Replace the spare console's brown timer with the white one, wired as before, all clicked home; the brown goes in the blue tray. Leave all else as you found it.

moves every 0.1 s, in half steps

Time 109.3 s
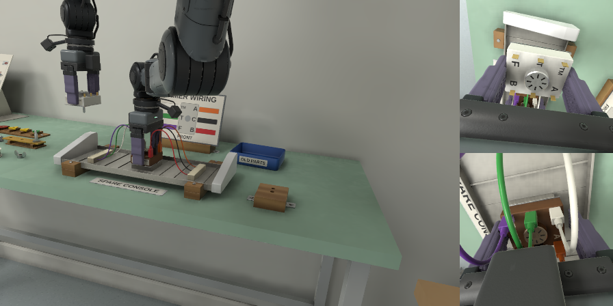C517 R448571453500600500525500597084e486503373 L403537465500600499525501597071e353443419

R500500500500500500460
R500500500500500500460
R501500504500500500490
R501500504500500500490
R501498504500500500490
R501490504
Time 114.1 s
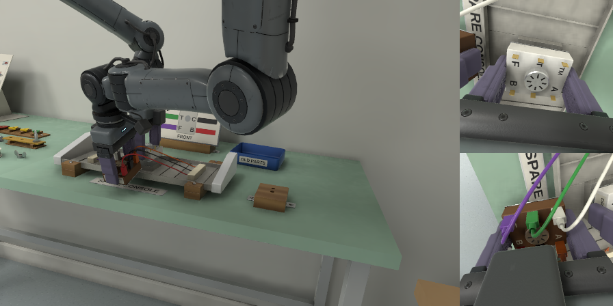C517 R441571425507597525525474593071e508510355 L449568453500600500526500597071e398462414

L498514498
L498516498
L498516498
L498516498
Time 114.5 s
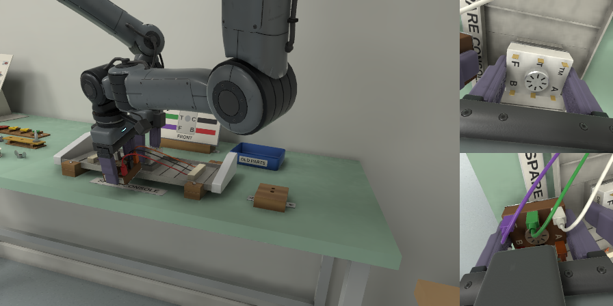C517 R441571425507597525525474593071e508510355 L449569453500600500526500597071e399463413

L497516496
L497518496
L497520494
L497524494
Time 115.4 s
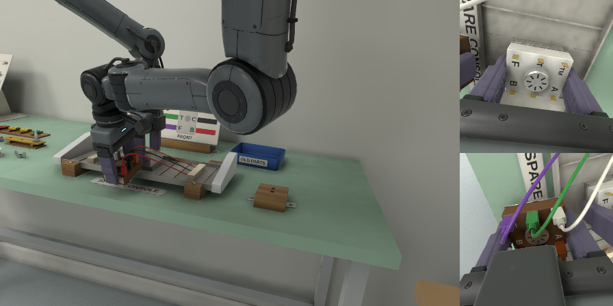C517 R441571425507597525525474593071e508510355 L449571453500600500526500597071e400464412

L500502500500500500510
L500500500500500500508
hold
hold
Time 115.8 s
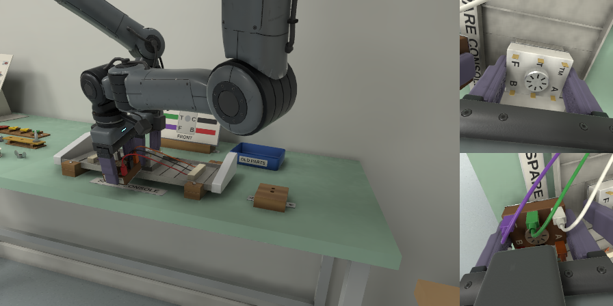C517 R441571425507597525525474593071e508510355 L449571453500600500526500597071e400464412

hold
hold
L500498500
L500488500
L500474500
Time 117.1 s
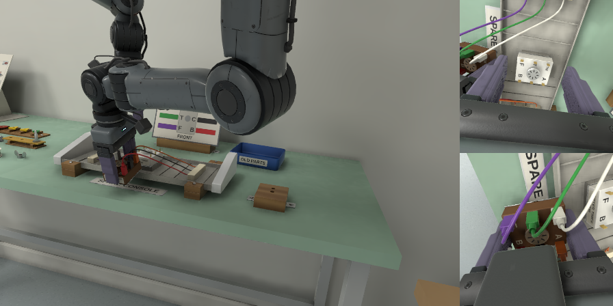C517 R441571425506597523525476594071e506510355 L433547456500600501526499597074e375449421

R502492512477500507500 L391494513498510502500
R504490514471500506500 L408494503503520504500
R504492512475500506500 L427496486505538505500
R503494506482500504500 L446500471505554507500
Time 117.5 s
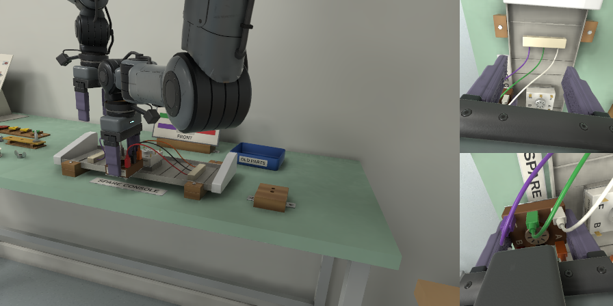C517 R441569428501600504526496597071e492511351 L412546457498600502542499591074e358446420

L464504459507570509500
R502498500498500500500 L475504451510580511500
L478506446512582511500e465476493
L479504448513582506500
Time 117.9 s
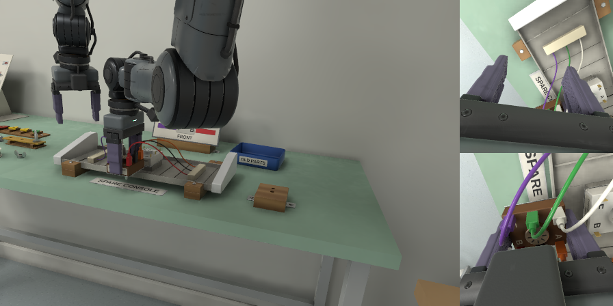C517 R442569428500600500526500597071e489511352 L405547446494599512585498552074e349442418

L479504448513584504500
L481504448515584504500
L485504448514584502500
L484504446514582498500e434484465
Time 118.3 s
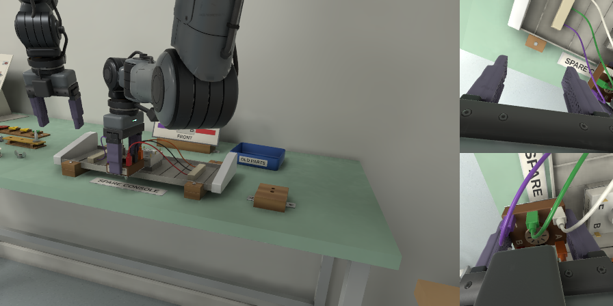C517 R442569428500600500526500597071e489511352 L401547435504597524599499490074e336439413

L484506444514584496500
L492506443515582492500
L517516433518570487500e429534437
L544526427522552485500e444574433
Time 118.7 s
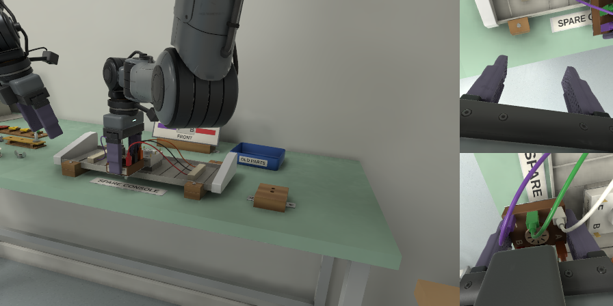C517 R441569428500600500526500597071e489511352 L401549421525593528577499436074e321440402

L567532432522526483500e470596442
L579532445522504481500e501598462
L579534459522492481500e520604467
L574532469523486479500e530614457
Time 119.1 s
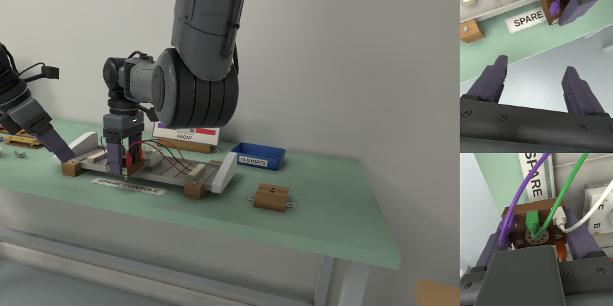C517 R442569428500600500526500597071e489511352 L416556409539583540571501429074e319461392

L564530481527482478500e539618448
L548524499531480479500e549614443
L540520513535478479500e558608437
L537520521541476476500e573604433
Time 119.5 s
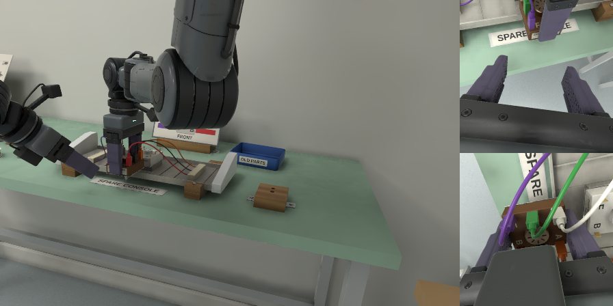C517 R442569428500600500526500597071e489511352 L428562407543566562581503441074e329485380

L538520529551470473500e599604428
L541516535554466470500e615602411
L539514531552468470500e619588397
L532514528547472475500e621566398
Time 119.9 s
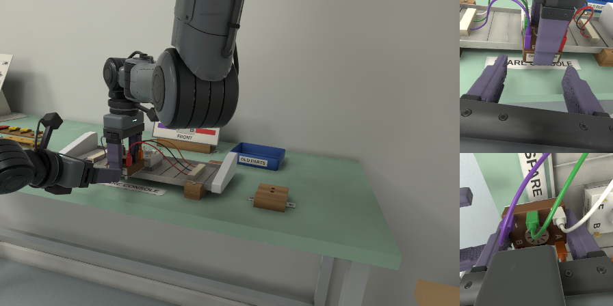C517 R442569428500600500526500597071e489511352 L435566414535528589593504463074e351506362

L527510533536478481500e613542424
L524508539522486487500e593522455
L519508548511494494500e558510482
L515506550
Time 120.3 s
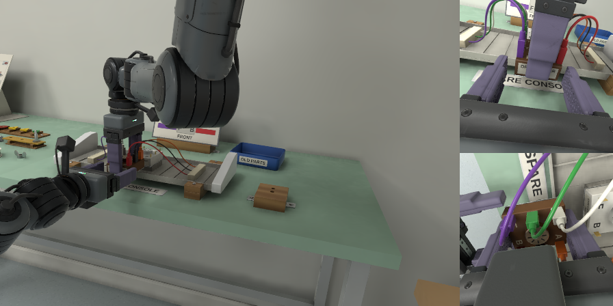C517 R442569428500600500526500597071e489511352 L440568422526507596597500474074e371512350

L513504551
L513504551
L512504541
L508502529
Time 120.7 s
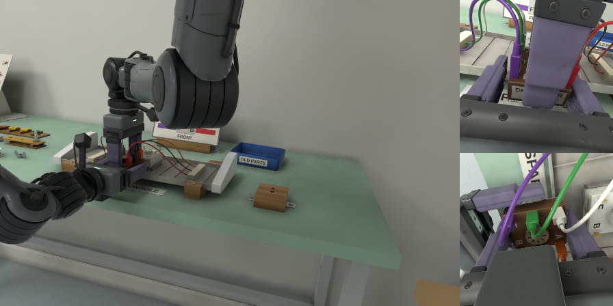C517 R442569428500600500526500597071e489511352 L443569433526507596596500474074e375512355

L504500514
hold
hold
hold
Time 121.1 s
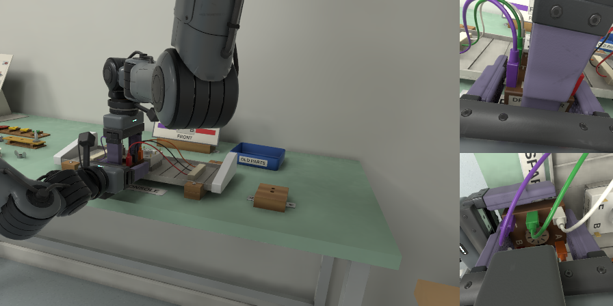C517 R442569428500600500526500597071e489511352 L443569435526507596596500474074e376511355

L500500500500498500460
L500500500500498500460
L500500500500500500460
L500500500
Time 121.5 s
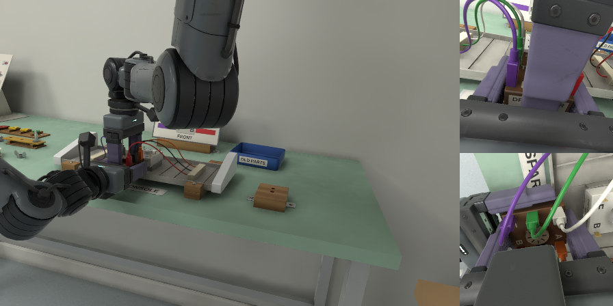C517 R442569428500600500526500597071e489511352 L443569435526507596597500474062e376512355

L500500500500500500460
L500500500500500500490
L500500500500500500490
L500500500500500500490
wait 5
R500500500500500500510
R500500500500500500508
hold
hold
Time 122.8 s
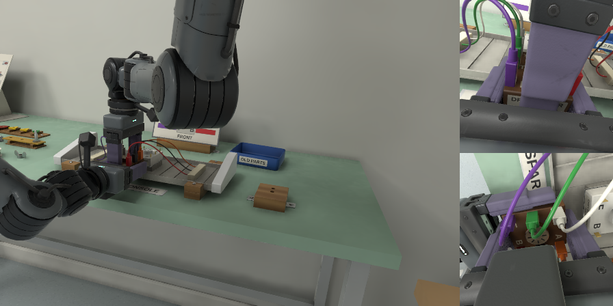C517 R442569428500600500526500597071e489511352 L444569435526507596597500474062e377512355

hold
hold
R500494500
R500484500
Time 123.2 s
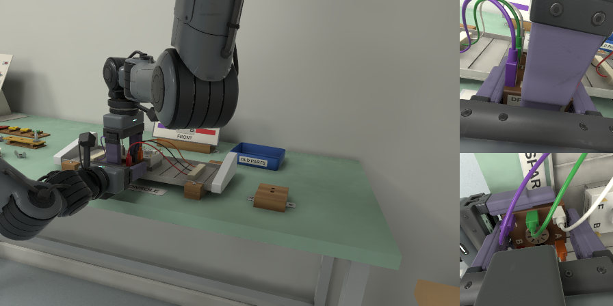C517 R442568428500600500526500597079e489511351 L444569435526507596597500474062e377512355

R500472500
R500458502
R500456502500500500460
R500468500500500500460
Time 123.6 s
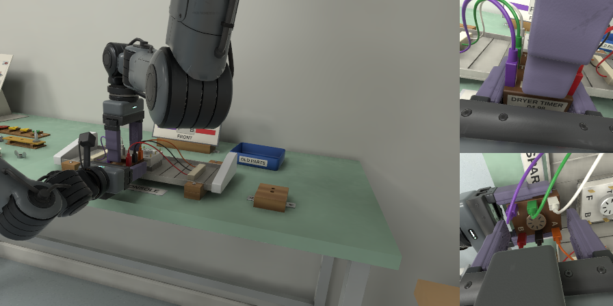C517 R442560428499600500526500597079e487511351 L444569435526507596597500474062e377512355

R500480498500500498460 L500500500
R500482500500502498460
R500482502500502500460
R500484502500500500471
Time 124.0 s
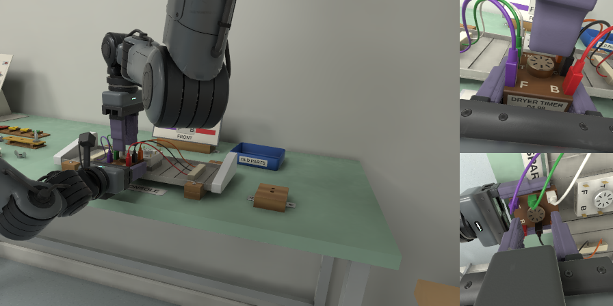C517 R442556428500600500526500596034e486510351 L443569435526507596597500474062e377512355

R500484502
R501484506
R504486516
R508488531
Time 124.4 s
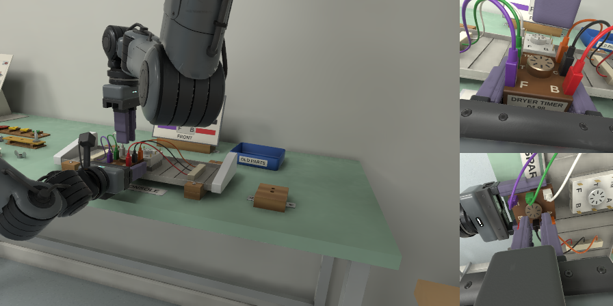C517 R442552430500600500526500597016e485510352 L443569435526507596597500474062e377512355

R512492545
R513494553
R516496556
R516496556
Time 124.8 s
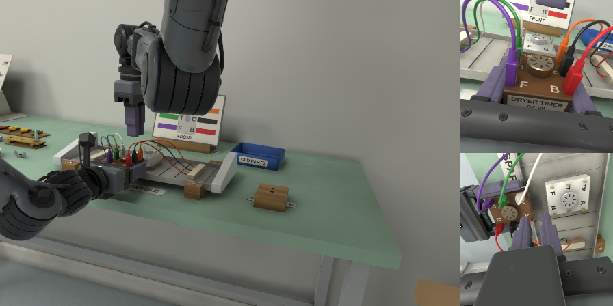C517 R445551441500600500526500597016e483507361 L443569435526507596597500474062e377512355

R513496549
R509498535
R505500520
R503500508
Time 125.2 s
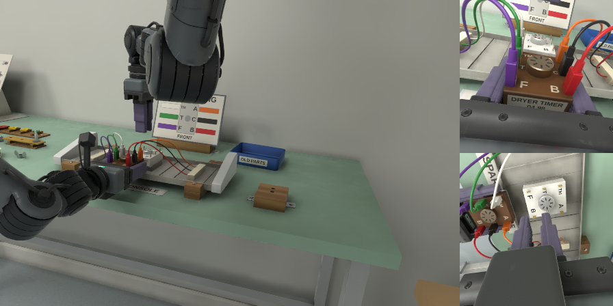C517 R447550449500600500526500597016e483505367 L444569435526507596597500474062e377512355

hold
hold
hold
R498500502505500503500
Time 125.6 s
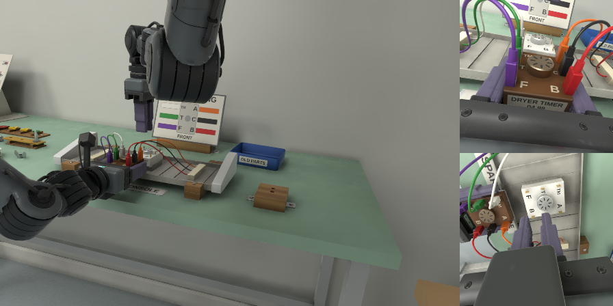C517 R447550449500600501526499597016e483505367 L444569435526507596597500474062e377512355

R499500504513500506500
R499500504524500511500
R497500506532500514500
R495498509536500515500
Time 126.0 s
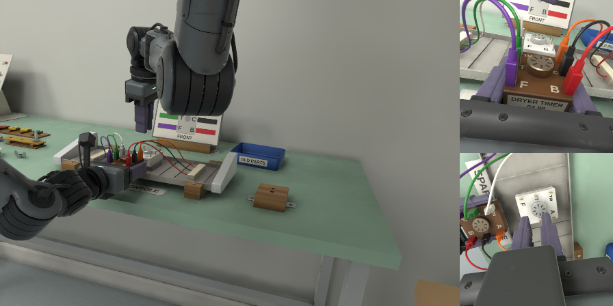C517 R447550451492598520527483595016e488508361 L444569435526507596597500474062e377512355

R495496511536500515500e552518450
R497496506528500512500e539512462
R498498502517500508500
R501500504509500505500
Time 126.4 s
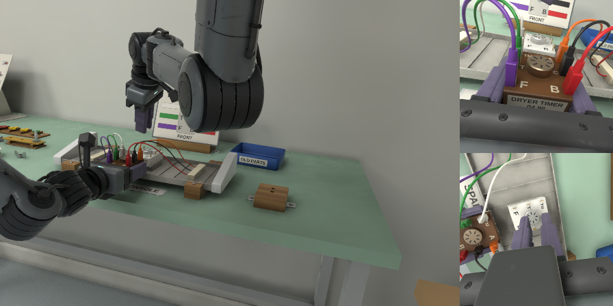C517 R446550452484591538529468590016e497511353 L444569434526507596597500474062e377511355

hold
hold
hold
Re505498507
Re516496516
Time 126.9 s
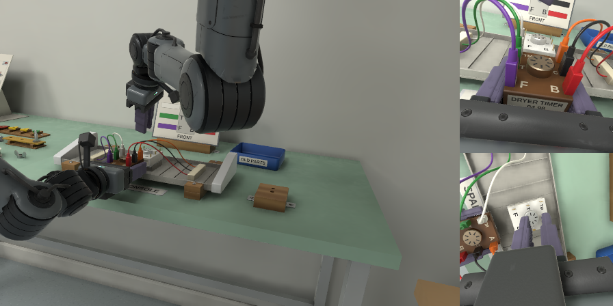C517 R446550452484591538529468590016e498511353 L443569435526507596597500474062e377511355

Re524494525
R500498500e524492529
Re525490531
Re525488535
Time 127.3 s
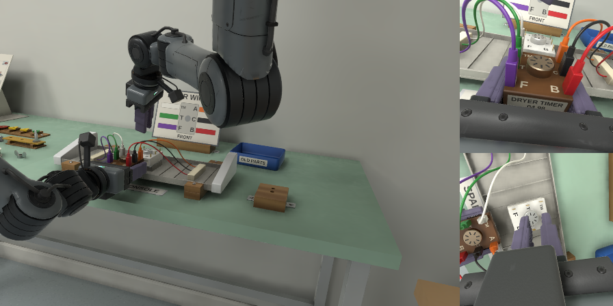C517 R446550452484591538529467590016e504509359 L443569435526507596597500474062e377511355

R500500502e528486539
Re528482543
R498500500e531478546
Re535472550
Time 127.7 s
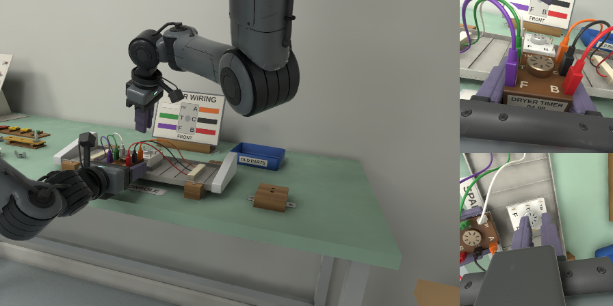C517 R446550452484591538529467590016e512505368 L444569435526507596597500474062e377512355

Re537466551
Re538462553
Re536456556
Re534452558
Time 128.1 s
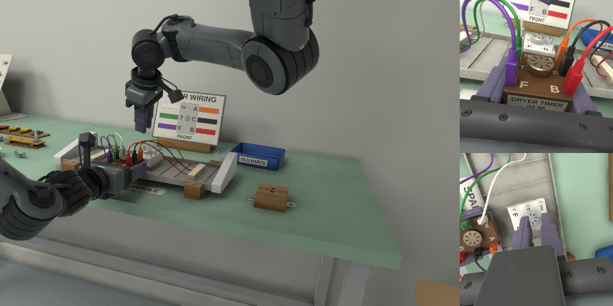C517 R446550452484591538529467590016e520497380 L443569435526507596597500474062e377511355

Re532446556
Re528442555
Re522440556
Re518438554
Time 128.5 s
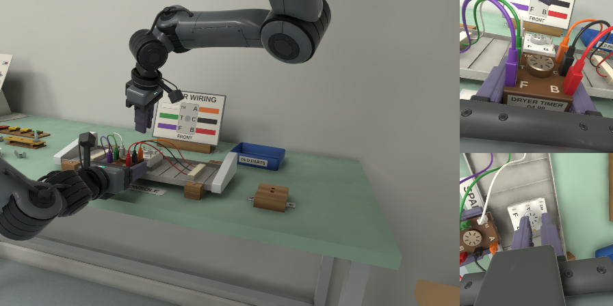C517 R446550452484591538529467590016e527484392 L444569435526507596597500474062e377512355

R498500498e511434551
Re505430548
Re500430546
Re494428545
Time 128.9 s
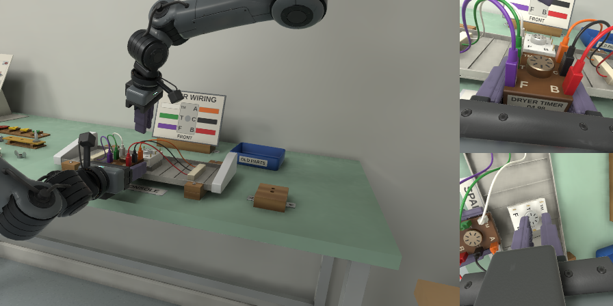C517 R446550452484591538529467590016e528469403 L444569435526507596597500474062e377511355

Re489436538
hold
hold
hold
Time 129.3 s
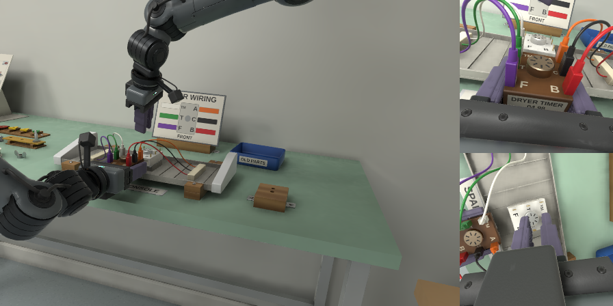C517 R446550452484591538529468590016e527461408 L444569435526507596597500474062e377512355

hold
hold
R499502492494500497500
R498506482487500496500
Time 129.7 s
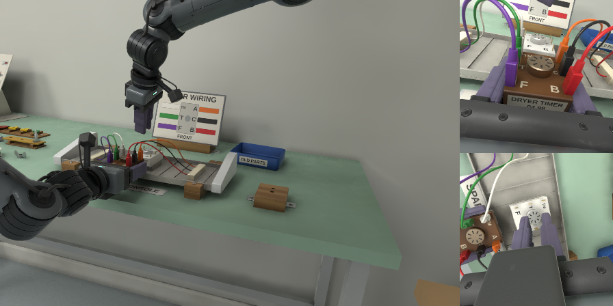C517 R446550451485592535529470591016e526461408 L444569435526507596597500474062e377512355

R495506477485500494500
R498508472483498492500e473496510
R496508470481498493500e469496510
R496508472481500493500e469498508
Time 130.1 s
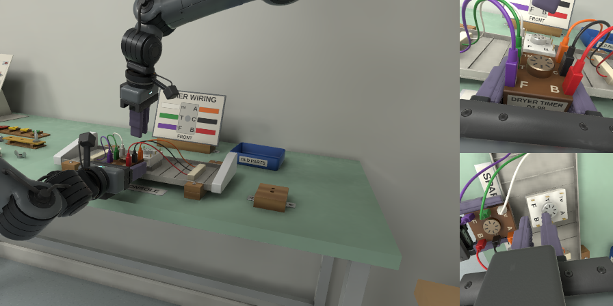C517 R445552445490597522527481595016e521461410 L444569435526507596597500474062e377511355

R496508470481500491500
R496508472481500491500
R494506473483500492500
R496506472483500492500
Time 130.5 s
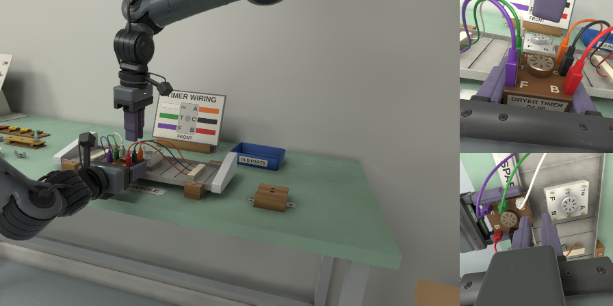C517 R444553438496600508526493596016e514461411 L443569435526507596597500474062e377511355

R496506474483500492500
R495504478487500494500e475492508
R498502488492500497500
hold
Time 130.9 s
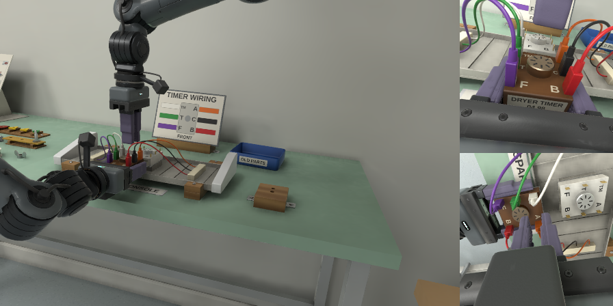C517 R444554434500600500526501597016e509460412 L443569435526507596597500474062e377512355

hold
hold
R490506501
R480512505502500500500
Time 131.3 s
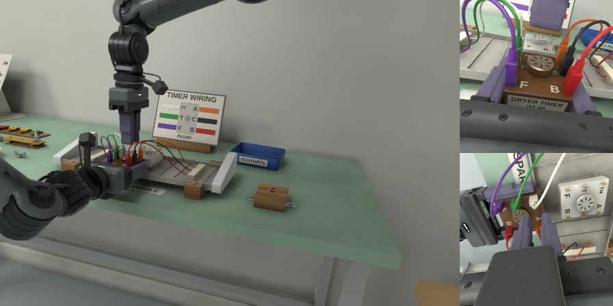C517 R442555435500600500526501597016e508461412 L444569435526507596597500474062e377511355

R478514505
R483514506
R489516506
R496516501
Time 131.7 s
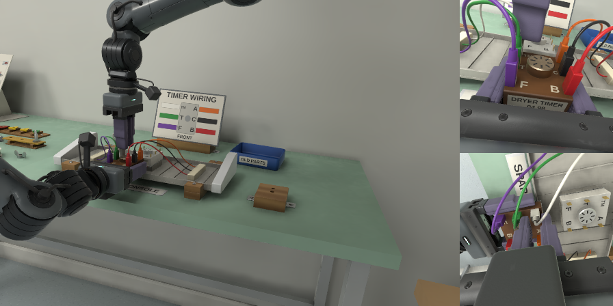C517 R439558436500600500526500597016e503462412 L443569435526507596597500474062e377511355

R500516498
R500514500
R500508500
hold
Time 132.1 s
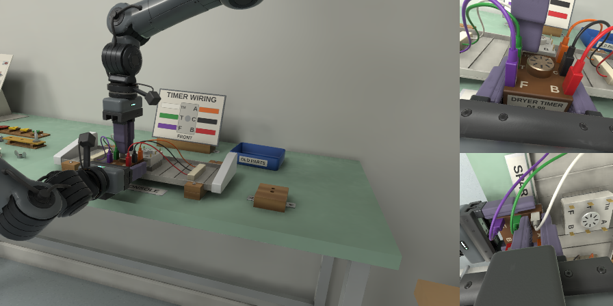C517 R439561436500600500526500597016e502464412 L443569435526507596597500474062e377512355

hold
R500500500500500500484
hold
hold
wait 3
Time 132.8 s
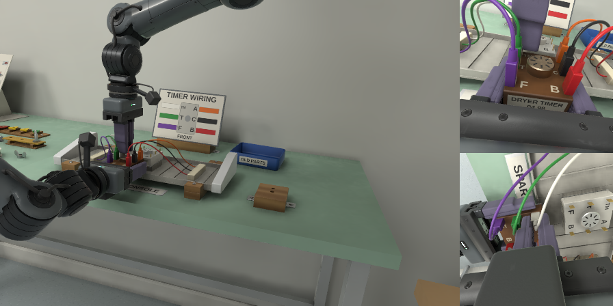C517 R439561436500600500526500597011e503464411 L444569435526507596597500474062e377512355

hold
R500492500
R500480500
R500470502
R499464506e504472512
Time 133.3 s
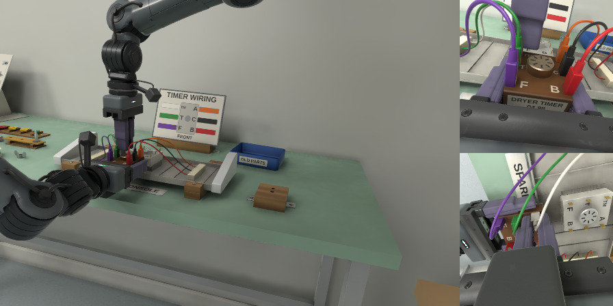C517 R439558436500600500526500597011e503463412 L444568435525505597597501474062e377511355

R503470522e498460516
R512484541e494470513
R518502556e487486506
R518508568
